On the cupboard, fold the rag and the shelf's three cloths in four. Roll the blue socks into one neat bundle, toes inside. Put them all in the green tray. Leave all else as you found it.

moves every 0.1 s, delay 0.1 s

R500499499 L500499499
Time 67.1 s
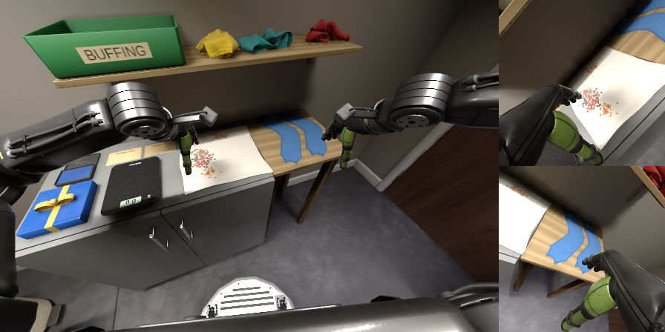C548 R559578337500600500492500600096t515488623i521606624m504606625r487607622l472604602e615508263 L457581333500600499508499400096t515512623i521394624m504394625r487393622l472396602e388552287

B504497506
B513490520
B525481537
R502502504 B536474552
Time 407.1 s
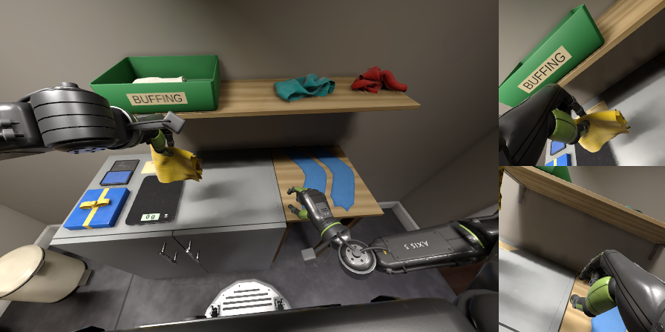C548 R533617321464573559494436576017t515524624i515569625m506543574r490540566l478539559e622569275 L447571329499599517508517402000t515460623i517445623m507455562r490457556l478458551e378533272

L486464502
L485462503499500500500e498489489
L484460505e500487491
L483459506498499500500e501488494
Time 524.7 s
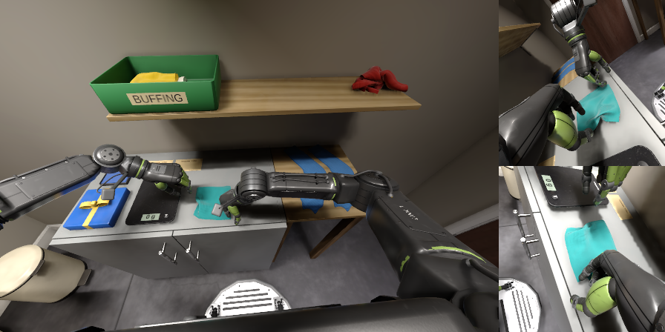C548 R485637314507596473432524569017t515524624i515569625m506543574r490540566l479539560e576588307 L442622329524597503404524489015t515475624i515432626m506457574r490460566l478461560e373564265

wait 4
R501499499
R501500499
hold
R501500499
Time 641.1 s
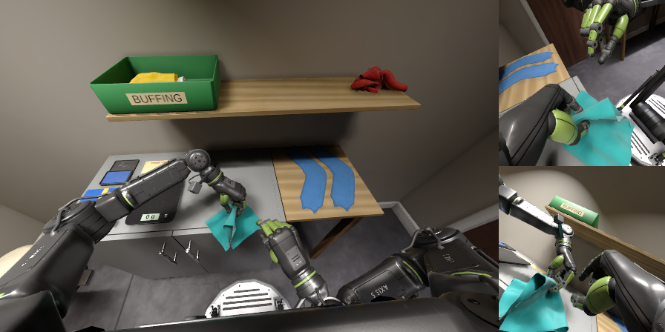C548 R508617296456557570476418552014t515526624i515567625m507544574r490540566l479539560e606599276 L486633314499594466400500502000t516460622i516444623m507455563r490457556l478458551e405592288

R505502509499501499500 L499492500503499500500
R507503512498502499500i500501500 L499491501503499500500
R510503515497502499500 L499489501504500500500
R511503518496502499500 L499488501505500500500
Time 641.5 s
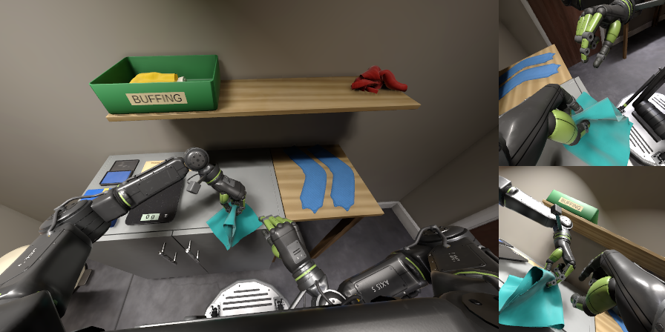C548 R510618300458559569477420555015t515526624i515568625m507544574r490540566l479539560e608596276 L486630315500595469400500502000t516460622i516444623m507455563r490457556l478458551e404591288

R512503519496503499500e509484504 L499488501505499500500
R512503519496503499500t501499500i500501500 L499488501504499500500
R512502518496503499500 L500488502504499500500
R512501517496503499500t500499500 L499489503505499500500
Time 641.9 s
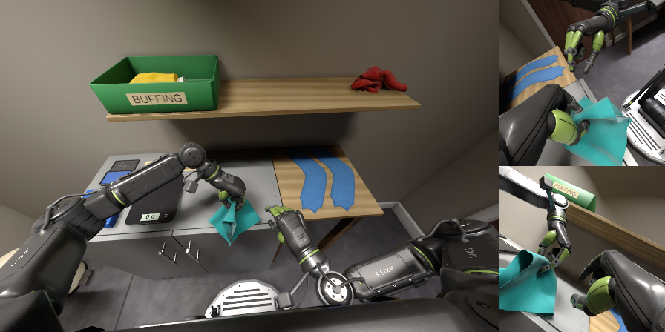C548 R516620309462564567478423560016t515525624i515568625m507544574r490540566l479539560e613590277 L486626316500597476400500501000t516460622i516444623m507455563r490457556l478458551e402588288

R512499516496502499500 L499488503506499500500
R512498515496502499500 L499487504506499500500
R513498515495502499500 L500486505506499500500
R514498516494502499500 L499486506507499500500
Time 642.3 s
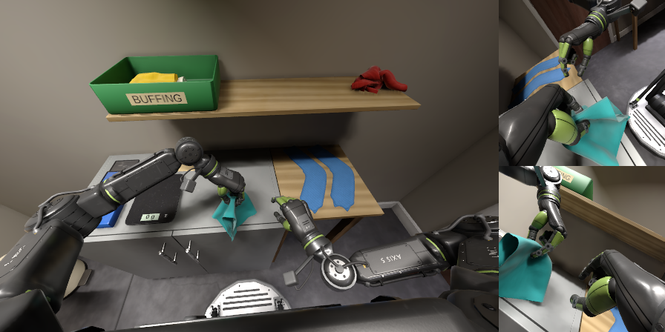C548 R522620316465568564479428566017t515524624i515569625m507544574r490540566l479539560e617583276 L485621318500599484400500499000t516460622i516444623m507455563r490457556l478458551e401586289

R514497517494502499500 L499486505507499500500
R514497516494503499500 L499487505507499500500
R515497515494503499500 L499487505507499500500
R513497514495502499500 L499488505506499500500
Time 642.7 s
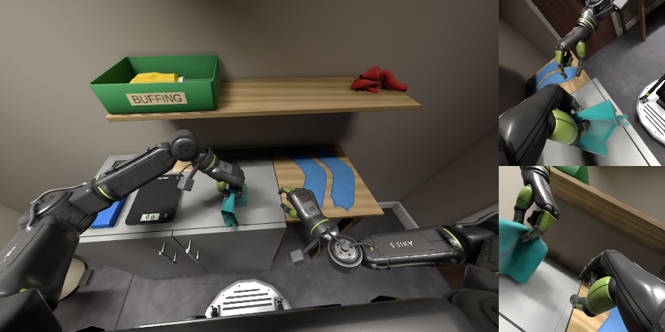C548 R527620323467574559481433572017t515524624i515569625m507544574r490540566l479539560e621576274 L485616321500600493400500497000t516460622i516444623m507455563r490457556l478458551e399583289

R511497513496501499500 L499490504505499500500
R510498510496501499500 L499492503504499500500
R507498507497501499500 L499494502503499500500
R504498504 L499496501
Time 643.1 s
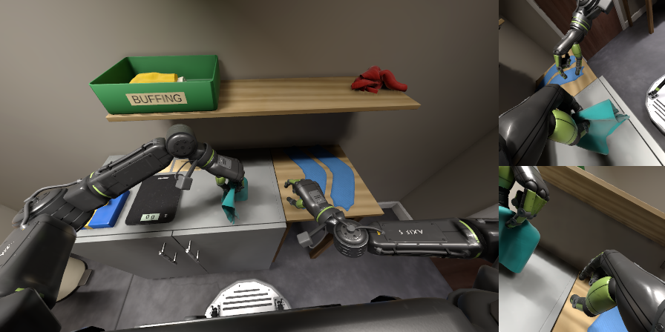C548 R534620330470579553482440578017t515524624i515569625m507544574r490540566l479539560e624570271 L485611324500600502400500496000t516460622i516444623m507455563r490457556l478458551e399581290

Re500495503 L500498500501500500500
L500499499
hold
hold
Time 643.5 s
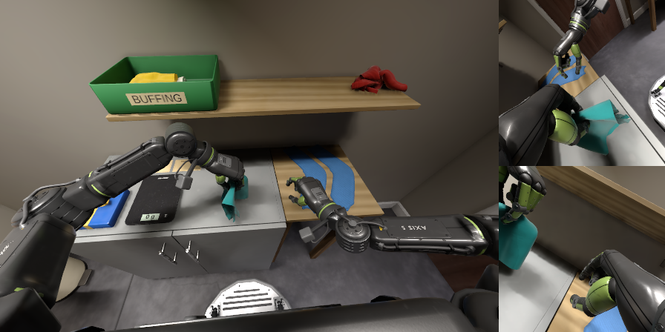C548 R535619331470580553482441579017t515524624i515569625m507544574r490540566l479539560e624568272 L485610325500600504400500495000t516460622i516444623m507455563r490457556l478458551e399581290

hold
hold
R498499499 L498499499
hold
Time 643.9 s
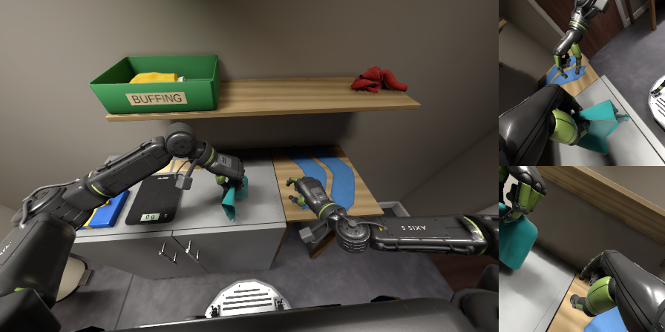C548 R535619331471580553482441579017t515524624i515569625m507544574r490540566l479539560e624568272 L485610325500600504400500495000t516460622i516444623m507455563r490457556l478458551e399581290

hold
L499499498
hold
hold
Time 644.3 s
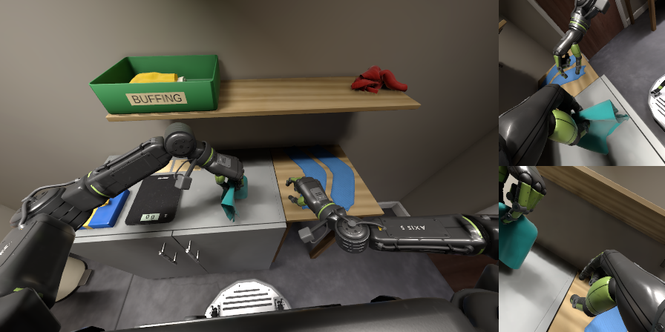C548 R535619331471580553482441579017t515524624i515569625m507544574r490540566l479539560e624569272 L485610325500600504400500495000t516460622i516444623m507455563r490457556l478458551e398581290

hold
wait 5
R499498499499500500500t500498500i500502500
R498498500498499501500t500496500i500504500 L499499498500501500500
R497498500498498502500 L499499498500503500500
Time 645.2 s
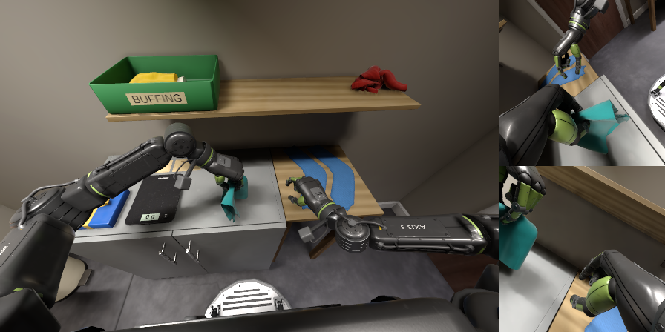C548 R534619331470580552482442579018t515523624i515570625m507544574r490540566l479539560e624568272 L485610325500600504400500495000t516460622i516444623m507455563r490457556l478458551e398581290

R497498500497497502500t500495500i500504500 L499499497500504500500
R496498500495497503500t500497500 L499499497500504500500
R495497500494496504500t500496500i500504500 L499499496500505500500
R494497500494494504500 L499498495500506500500
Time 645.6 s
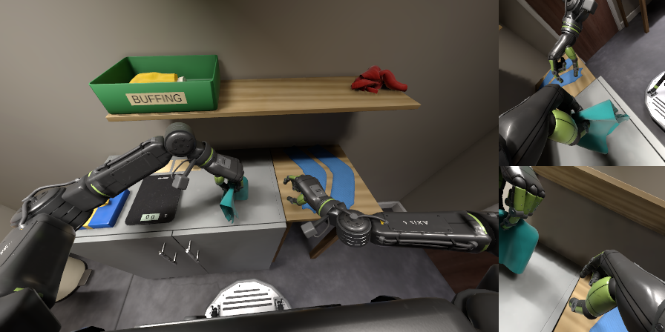C548 R533619331464582545481446582026t515519624i515575625m507544574r490540566l479539560e624567272 L485610324500600504400500502000t516460622i516444623m507455563r490457556l478458551e398581290

R494497501493494505500t501496500i500504500 L499498495500506500500
R493497502492493506500 L499499495500507500500
R492497501491492506500t500496500i500504500 L499499495500508500500
R491497501490492506500 L499498494500509500500
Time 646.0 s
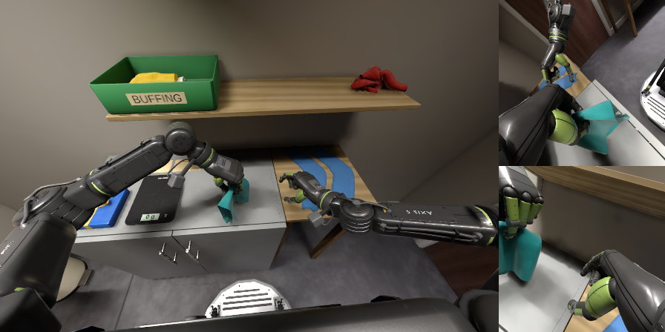C548 R530618332455583534477453585031t515515624i515579625m507544574r490540566l479539560e625564271 L485610322500600504401500511000t516460622i516444623m507455563r490457556l478458551e399581290

R491496502490492507500t500496500i500504500 L499498493500509500500
R490497502489491507500t500497500 L498499494500509500500
R490497502489491507500t500496500i500504500 L499499494499509500500e502496503
R489496502489491508500 L499498493499510500500
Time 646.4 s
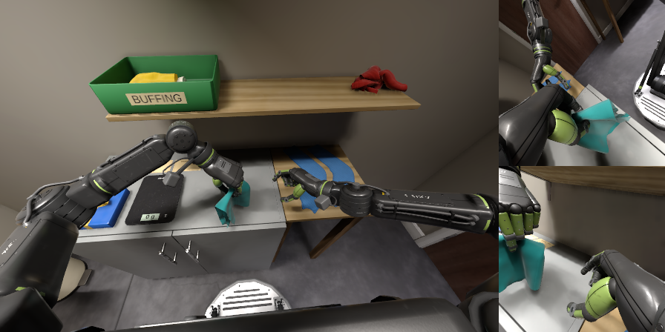C548 R525617332442581511469465589038t515510624i515584625m507544574r490540566l479539560e625561273 L484610320501600504403500526000t516460622i516444623m507455563r490457556l478458551e400581291

R489497502488490508500t500496500i500504500 L498499493500510500500
R489497502488490508500 L499499494500509500500
R489497503488490508500t500496500i500504500 L499498494500509500500
R489498503488490508500i500502500 L498498493500509500500
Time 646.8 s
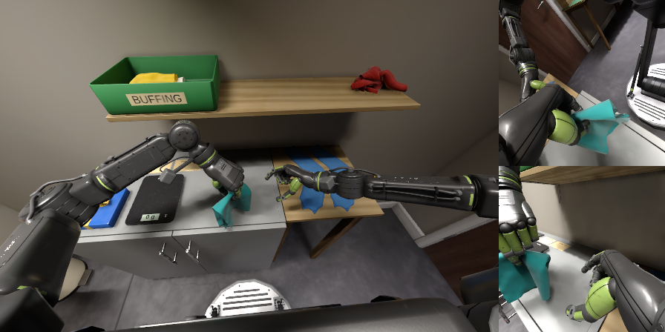C548 R520616332432572488460477588044t515506624i515588625m507544574r490540566l479539560e621557280 L484610317501600503408500540000t516460622i516444623m507455563r490457556l478458551e401580292

R488497502488490508500t500496500i500503500 L498498493500509500500
R488497502488490508500 L499499494500509500500
R489498502488490508500t500496500i500504500 L499499494500508500500
R489498502488491508500 L499498494500508500500
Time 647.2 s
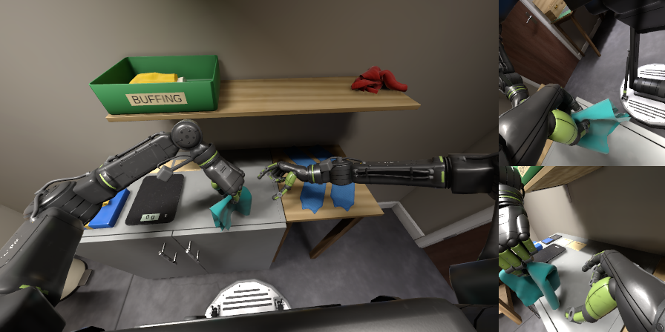C548 R515615333427559465448487585050t515502624i515591625m507544574r490540566l479539560e614552290 L484610314502600503415500552000t516460622i516444623m507455563r490457556l478458551e402580293

R488498501488491508500t500496500i500504500 L499498495500507500500
R489498501489491507500 L499499496500506500500
R489499502490491507500t500496500i500504500 L499499496500505500500
R489499502490492507500 L499499496500505500500
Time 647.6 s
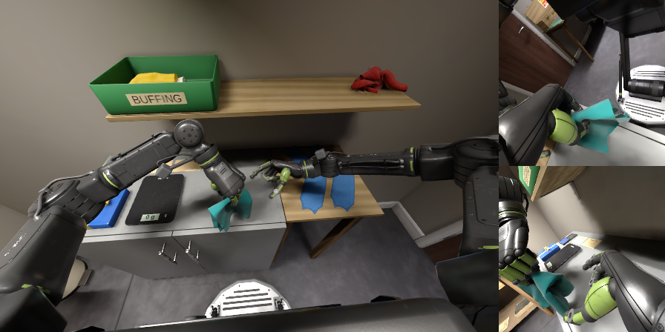C548 R510614333427544447439494579057t515498624i515596625m507544574r490540566l479539560e606553299 L484609313502600503420500560000t516460622i516444623m507455563r490457556l478458551e404580294

R490498501491493506500t500496500i500503500 L499499496500504500500
R491498500492493505500 L499499497500502500500
R492499500492494505500t500497500i500503500 L500499498500501500500
R493499501493495505500 L500499498500501500500
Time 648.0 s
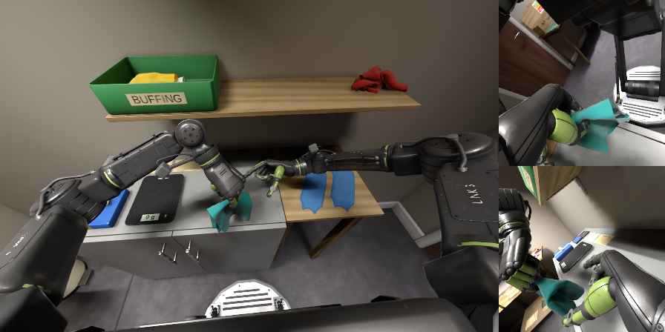C548 R506613334432527432429499571064t515493624i515600625m507544574r490540566l479539560e598557305 L484609312503600503423500564000t516460622i516444623m507455563r490457556l478458551e404580294

R493498501494495504500t500497499i500503499
R494499500495496503500
R495499499497497503500t500496499i500503499
R497499499498498502500
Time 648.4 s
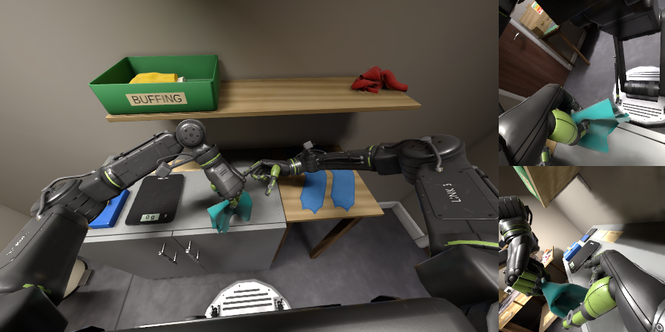C548 R503612334435517426425500566067t515490624i515601625m507544574r490540566l479539560e592561308 L484609311502600503424500565000t516460622i516444623m507455563r490457556l478458551e405580294

R498499499498499501500
Ri500502499
hold
hold
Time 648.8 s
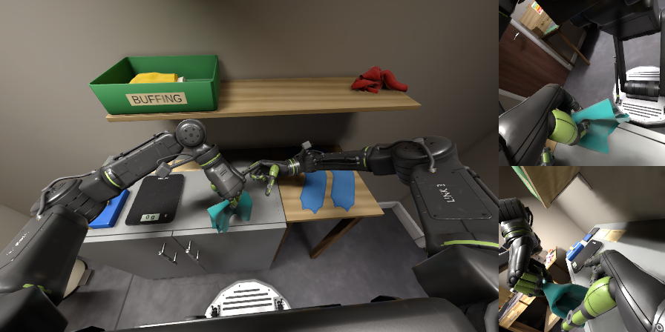C548 R503612334436514425424500565071t515488623i515603624m507544574r490540566l479539560e590563309 L484609311503600503424500565000t516460622i516444623m507455563r490457556l478458551e405580294

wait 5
R499500498
R498501496499500501500
R497502494498501502500
R496503492498502502500
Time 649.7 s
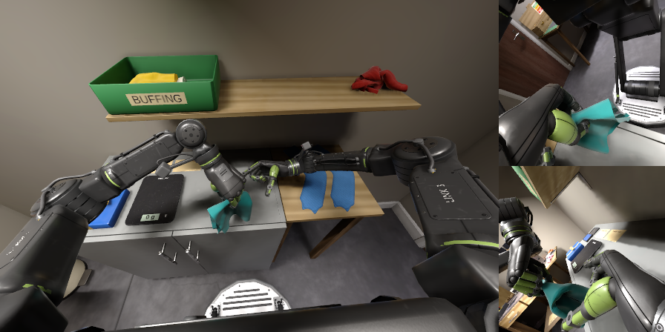C548 R502612334436514425424500565070t515487623i515602625m507544574r490540566l479539560e590563309 L484609311502600503424500565000t516460622i516444623m507455563r490457556l478458551e405580294

R495503491498502502500
R494503490498501502500
R494503490499501502500
R494501490499501501500
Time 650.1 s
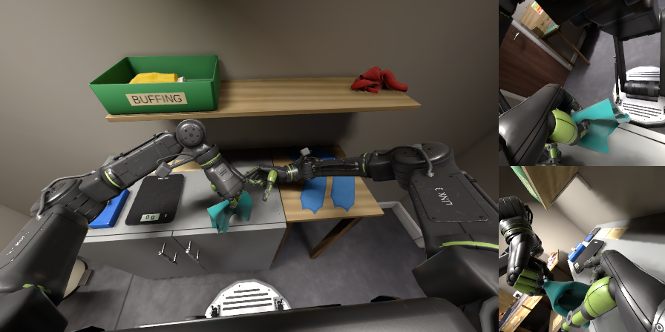C548 R500614330434509426425500567070t515487623i515602625m507544574r490540566l479539560e591566308 L484609311502600503424500565000t516460622i516444623m507455563r490457556l478458551e405580294

R494500490
R493499490
R492499490
R491499489
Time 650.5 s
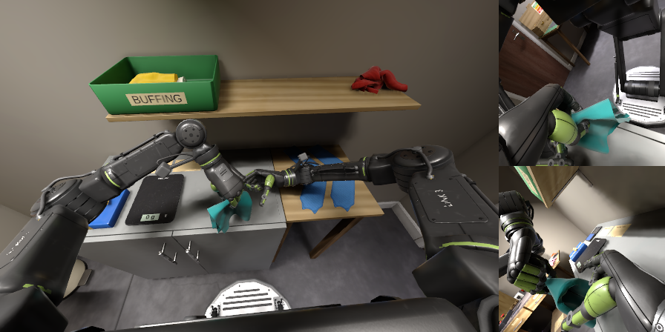C548 R498615327433507426426500567070t515487623i515602625m507544574r490540566l479539560e591567307 L484609312502600503424500565000t516460622i516444623m507455563r490457556l478458551e405580294

R491499489
R492499489
R493499490
R494499492
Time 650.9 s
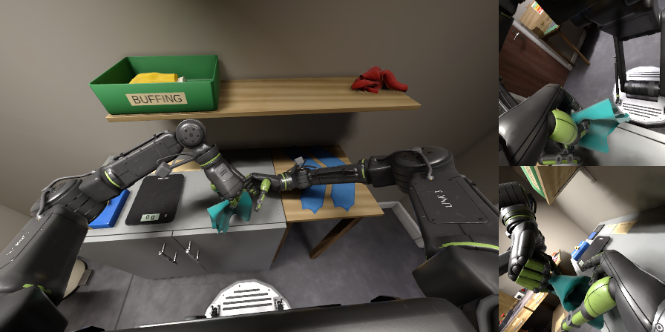C548 R494615322433507426426500567070t515487623i515602625m507544574r490540566l479539560e591568307 L484609312502600503424500565000t516460622i516444623m507455563r490457556l478458551e405580294

R495498494
R496499496
R498499497
hold
